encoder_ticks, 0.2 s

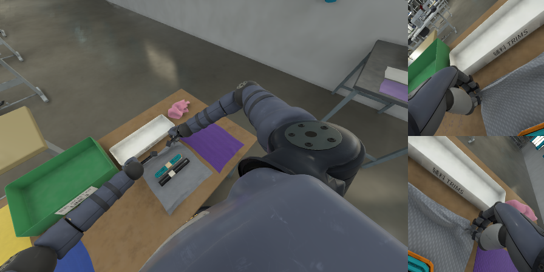R joints 64 39 -112 85 18 -36 86, 559 -199 38, 1 0 -100, 99 14 1, 0, tips 15 48 121, 21 58 125, 4 55 123, -12 53 121, -27 55 109. L joints 45 19 -86 82 9 -69 89, 533 48 36, 2 0 -100, -99 -14 -2, 0, tips 16 -45 122, 21 -59 125, 4 -55 124, -13 -52 122, -27 -55 109. Torso joints 850. Base. Head -40 56. Camera 105 -46 750, 43 -36 -83, -64 -77 0
2780,2495,777,3012,2258,1636,3031,0,15,48,121,21,58,125,4,55,123,-12,53,121,-27,55,109,2560,2263,1070,2977,2150,1266,3055,0,16,-45,122,21,-59,125,4,-55,124,-13,-52,122,-27,-55,109,850,0,0,2048,1595,2684

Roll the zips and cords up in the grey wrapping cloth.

2764,2480,783,2978,2249,1652,3034,0,17,56,117,21,49,121,4,54,123,-12,54,121,-27,56,109,2550,2255,1069,2953,2137,1283,3060,0,17,-57,117,20,-48,121,5,-53,122,-13,-52,122,-27,-55,109,850,0,0,2048,1595,2684
